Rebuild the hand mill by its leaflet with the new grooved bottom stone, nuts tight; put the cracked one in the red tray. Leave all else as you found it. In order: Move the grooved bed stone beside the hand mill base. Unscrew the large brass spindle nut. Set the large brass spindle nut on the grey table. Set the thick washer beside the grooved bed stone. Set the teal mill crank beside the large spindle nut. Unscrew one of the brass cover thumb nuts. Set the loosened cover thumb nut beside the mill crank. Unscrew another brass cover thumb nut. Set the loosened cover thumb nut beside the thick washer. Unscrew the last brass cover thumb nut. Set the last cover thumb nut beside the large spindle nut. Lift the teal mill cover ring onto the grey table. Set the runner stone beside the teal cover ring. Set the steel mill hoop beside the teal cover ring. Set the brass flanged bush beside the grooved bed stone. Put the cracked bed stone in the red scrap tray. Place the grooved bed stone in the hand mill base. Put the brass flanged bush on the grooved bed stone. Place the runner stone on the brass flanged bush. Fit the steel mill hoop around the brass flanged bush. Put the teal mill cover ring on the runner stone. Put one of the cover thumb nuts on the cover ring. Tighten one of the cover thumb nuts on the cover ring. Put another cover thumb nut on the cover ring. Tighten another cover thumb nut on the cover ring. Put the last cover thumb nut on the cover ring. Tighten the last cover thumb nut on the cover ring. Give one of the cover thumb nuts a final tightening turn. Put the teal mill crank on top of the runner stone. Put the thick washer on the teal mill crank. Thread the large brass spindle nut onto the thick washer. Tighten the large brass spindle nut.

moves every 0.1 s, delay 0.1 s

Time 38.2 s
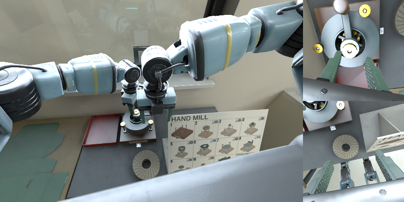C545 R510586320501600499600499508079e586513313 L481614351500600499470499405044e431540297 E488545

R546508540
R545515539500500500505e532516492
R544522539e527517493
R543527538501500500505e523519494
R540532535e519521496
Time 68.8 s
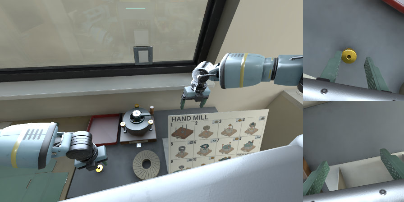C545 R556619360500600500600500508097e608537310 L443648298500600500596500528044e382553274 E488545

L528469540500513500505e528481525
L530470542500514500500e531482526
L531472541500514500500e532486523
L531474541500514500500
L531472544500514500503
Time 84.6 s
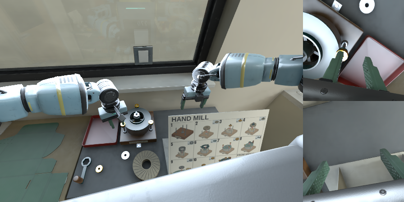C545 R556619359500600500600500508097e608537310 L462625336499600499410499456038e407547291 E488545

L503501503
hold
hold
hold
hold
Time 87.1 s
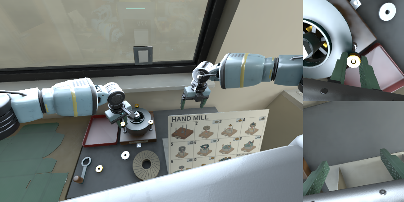C545 R556619360500600500600500508097e608537310 L464632338500600500439500421023e409551292 E488545

L500500500500445500500e500499500
L500500500500443500500
L500500500500444500500
L500500500500444500500e500499500
L500500500500445500500
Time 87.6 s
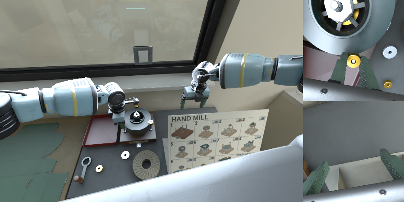C545 R556619360500600500600500508097e608537310 L464632338500600500537500407023e409551292 E488545

L500500500500444500500e500498500
L500500500501444500500
L500500501501444500500
L500500501500445500500e500499500
L500500501500445499500
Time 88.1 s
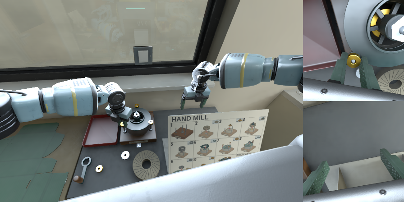C545 R556619359500600500600500508097e608537310 L464632338500600500599500484023e409551292 E488545

L500500501501444500500e499498500
L500500501501444500500
L500500501501444500500e500498500
L500500501501445500500
L500500500501444500500e500498499
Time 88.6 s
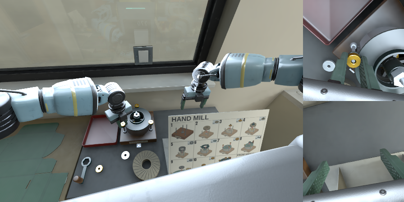C545 R556619359500600500600500508097e608536310 L464632338500600500564500577023e409550292 E488545

L500500500501444500500
L500500500501444500500e499498500
L500500500501448499500
L500500500501467500500
L500500500500488500500
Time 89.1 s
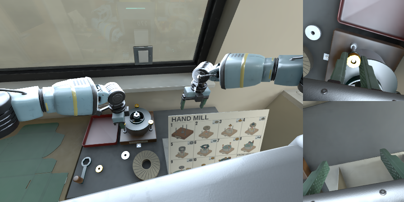C545 R556619359500600500600500508097e608537310 L464632338500600500472500596023e409550291 E488545

L500500500500498500500
hold
L500500500500500500511
hold
hold
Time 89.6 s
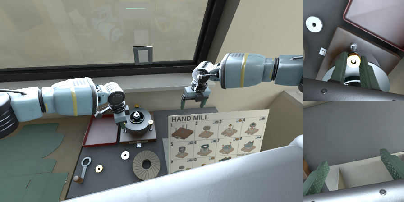C545 R556619359500600500600500508097e608537310 L464632338500600500468500595033e409550291 E488545

hold
L500500500500504500500
L500500500500523500500e500498500
L500500500500544500500
L500499500500555500500
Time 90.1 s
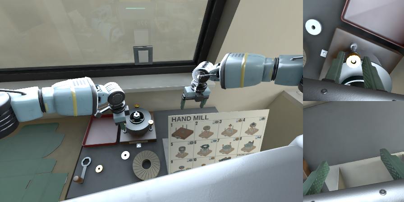C545 R556619359500600500600500508097e608537310 L464632338500600500490500600034e409550292 E488545

L499500500500557500500e500499499
L500500500500557500500
L500500501500557500500
L500502500500557500500e500501501
L500500500500556500500
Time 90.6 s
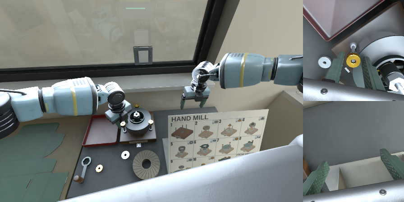C545 R556619360500600500600500508097e608537310 L464632338500600500582500557034e409551292 E488545

L500499500500557501500
L500499500500558501500e500499500
L500500500500557500500
L500500500500557500500e500499500
L500500500500557500500
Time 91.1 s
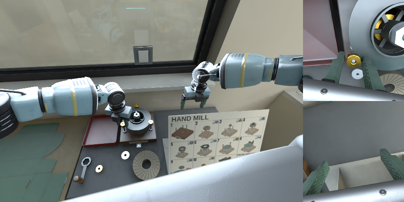C545 R556619359500600500600500508097e608537310 L464632338500600500590500457034e409550291 E488545

L500500500500558500500
L500501500500557500500e501500500
L500500500500557501500
L500499500500557501500
L500501499500557500500e500500500
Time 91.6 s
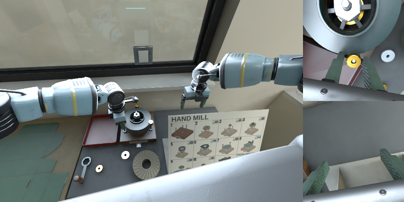C545 R556619360500600500600500508097e608537310 L464632338500600500506500400034e409551292 E488545

L499500500500556500500
L500500500500557500500
L500500500500557500500e500500501
L500500500500557500500
L500500500500557500500
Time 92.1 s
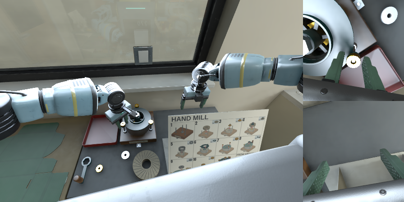C545 R556619359500600500600500508097e608537310 L464632338500600500416500445034e409551291 E488545

L500500500500557500500e501499500
L500500500500557500500
L500500500500553500500
L500501500500534500500
hold
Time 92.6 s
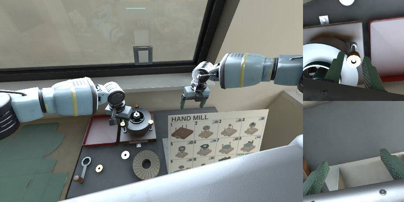C545 R556619360500600500600500508097e608537310 L464632338500600500409500540034e409552291 E488545

hold
L500500500500500500500
hold
hold
L500500500500500500480
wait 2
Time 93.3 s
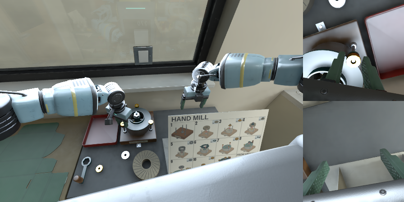C545 R556619360500600500600500508097e608537310 L464632338500600500410500544023e409552291 E488545

hold
L500500500500496500500
L500500500500476500500e500496501
L499500500500455500500
L499500500500445500500
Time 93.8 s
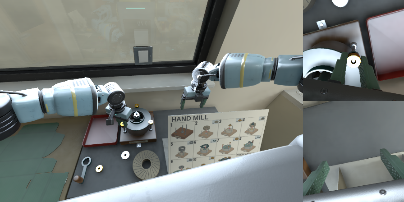C545 R556619359500600500600500508097e608537310 L464632338500600500402500522023e409551291 E488545

L499500500500444500500e500499499
L499500500501444500500
L499500500501443500500
L500499499500443500500e499498500
L500499499500442500500
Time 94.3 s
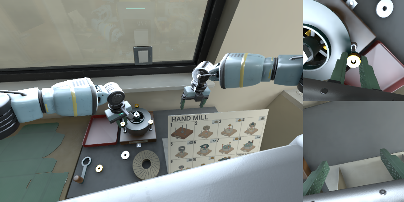C545 R556619360500600500600500508097e607537310 L464632338500600500432500427023e408551291 E488545

L500499499500443499500
L500499499500443499500e499498500
L500499499500443500500
L500499499500443500500
L500499499500443500500e500499500
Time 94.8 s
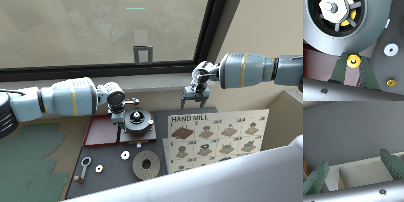C545 R556619359500600500600500508097e608537310 L464632338500600500531500405023e408551291 E488545

L500499499501443500500
L500499499501443500500
L500499499500443500500e501498500
L500499499500443500500
L500499500500443499500
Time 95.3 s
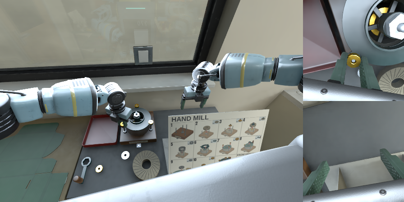C545 R556619360500600500600500508097e608537310 L464632338499600500598501480023e409551291 E488545

L500499500500443499500e500499500
L500499500501443500500
L500499500501443500500
L500499500500443499500e500499500
L500499500500443499500
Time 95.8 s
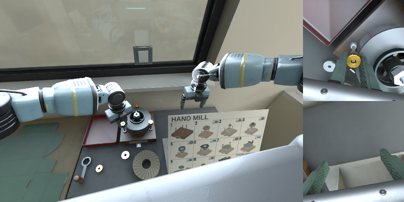C545 R556619360500600500600500508097e608537310 L464632338499600500565501576023e409551292 E488545

L500499500501443500500
L500499500501444500500e499499501
L500499500501446500500
L500499500501466500500
L500499500501487500500
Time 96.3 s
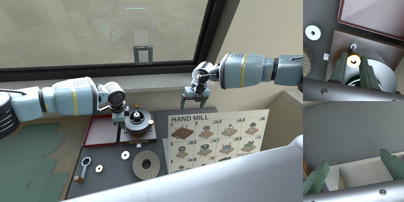C545 R556619359500600500600500508097e608537310 L464631338500600500472500596023e409551291 E488545

hold
hold
L500500500500500500511
hold
L500500500
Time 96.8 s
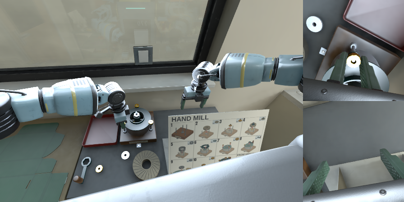C545 R556619359500600500600500508097e608537310 L464631338500600499467500594034e409551292 E488545

hold
L500500500501504500500
L500500500500524500500e500497500
L500500500500545500500
L500499500500555500500
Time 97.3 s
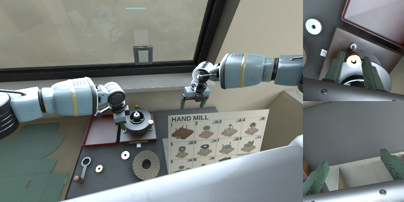C545 R556619359500600500600500508097e608537310 L464631338500600500490500600034e409550292 E488545

L500500499500557500500e500499500
L500500500500557500500
L500500500500557500500
L500501499500557501500e500500500
L500500500500557501500
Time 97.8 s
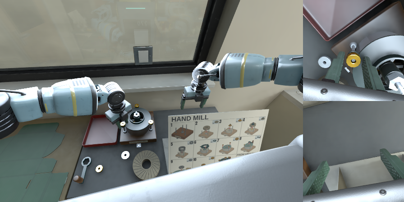C545 R556619359500600500600500508097e608537310 L464631338500600500582500558034e408551291 E488545

L500499500500557500500
L500500500499557500500e500499500
L499500500500557501500
L500500500500557501500
L500500500500557500500e500499500
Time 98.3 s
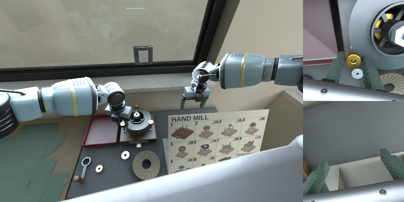C545 R556619359500600500600500508097e608537310 L464631338500600501590501457034e408551291 E488545

L500500500500557500500
L500499500500557500500
L500500500500557501500e500500500
L499500500500557501500
L500500500500557500500e501499500
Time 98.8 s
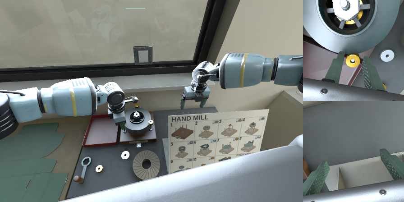C545 R556619359500600500600500508097e608537310 L464631338500600501507501400034e408551291 E488545

L500500500500557500500
L500500501500557501500
L500501500500557501500e501500501
L500500500500557500500
L500500500500558500500
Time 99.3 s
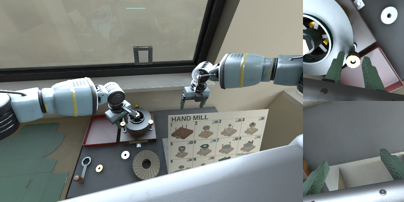C545 R556619360500600500600500508097e608537310 L464631338500600500417500445034e408551291 E488545

L500500500500557500500e501499501
L500500500500557501500
L500500500500553501500
L501500500500533500500
L500500500500512500500
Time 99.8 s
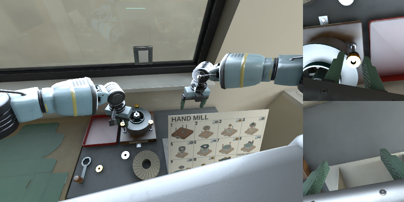C545 R556619359500600500600500508097e608537310 L464631338500600500408500540034e408551291 E488545

hold
hold
L500500500500500500480
hold
hold
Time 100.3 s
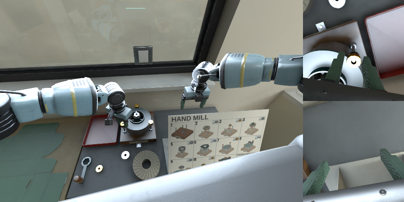C545 R556619360500600500600500508097e608537310 L464631338500600500410499544023e408551291 E488545

hold
L500500500500496500500
L500500500500476500500e501497501
L500500500500455499500
L500500500500445499500
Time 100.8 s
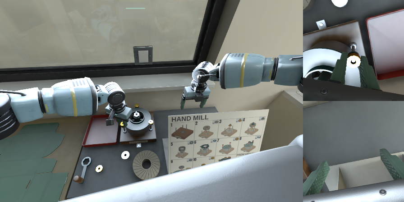C545 R556619359500600500600500508097e608537310 L464631338500600500402499522023e409551291 E488545

L500500500500443500500e501499500
L500500500500443500500
L500500500500443499500e500498500
L500500500500443499500
L500500500500444500500
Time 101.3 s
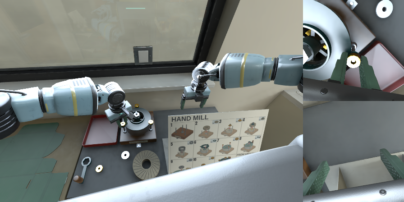C545 R556619360500600500600500508097e608537310 L464631338500600500433500426023e409550292 E488545

L500500500500444500500e500499500
L500500500500442500500
L499500500500443500500
L499500500500443500500e499499500
L499500500500443500500
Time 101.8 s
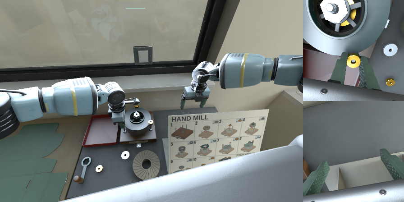C545 R556619359500600500600500508097e608537310 L464631338500600500531500405023e409551292 E488545

L499500500500443500500
L500500500500443500500e500498500
L500500500500444500500
L500500500500443500500
L500500500500443500500e499499499
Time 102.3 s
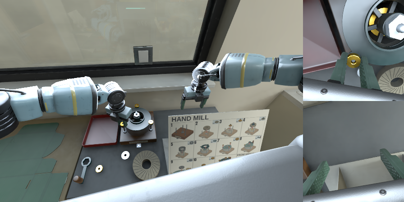C545 R556619359500600500600500508097e608537310 L464631338500600499598500481023e409550291 E488545

L500500499500443500500
L500500499500443500500e500497499
L500500499500443500500
L500500500500443500500
L500500500501443500500e499499500
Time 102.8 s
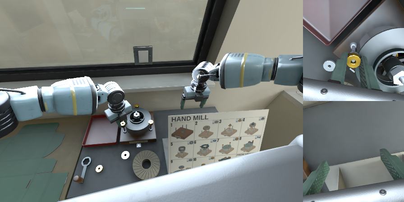C545 R556619360500600500600500508097e607537310 L464631338500600500565500576023e409550292 E488545

L500500500501443500500
L500500500500444500500e500498500
L500500500500447500500
L500500500500466500500
L500500500500487500500
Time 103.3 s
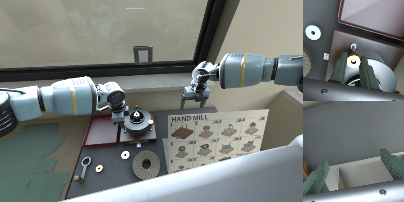C545 R556619360500600500600500508097e608537310 L464631338500600500472500596023e409550292 E488545

hold
hold
L500500500500500500511
hold
hold
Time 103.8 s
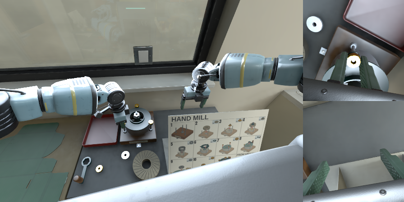C545 R556619360500600500600500508097e608537310 L464631338500600500467500594034e409550292 E488545

hold
L500500500500504500500
L500500500500525500500e500498500
L500500500500546500500
L500499500500557500500
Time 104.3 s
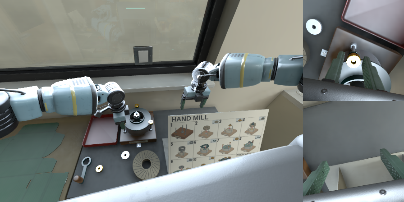C545 R556619360500600500600500508097e608537310 L464631338500600500491500600034e409550292 E488545

L500500500500559500500e499500500
L500500500500559500500
L500500500500559500500e500499500
L500500500500558500500
L500500501500559500500
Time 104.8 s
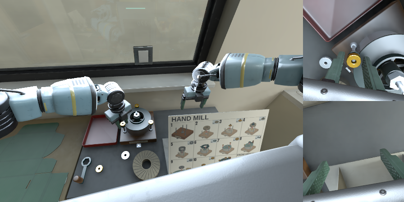C545 R556619359500600500600500508097e608536310 L464631338500600500584500554034e408550291 E488545

L500501500500559501500e501500500
L500500500500559501500
L500499500500558500500e501498500
L500501500500558500500
L500500501500558500500
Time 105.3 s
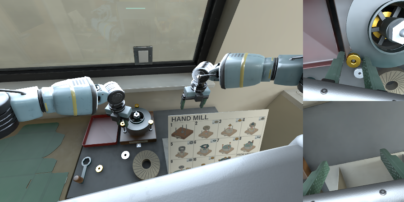C545 R556619360500600500600500508097e607537310 L464631338500600500587500451034e409550292 E488545

L500500500500558500500e500500501
L500500500500559500500
L500500500500559501500
L500500500500559501500e501499500
L500500499500554500500
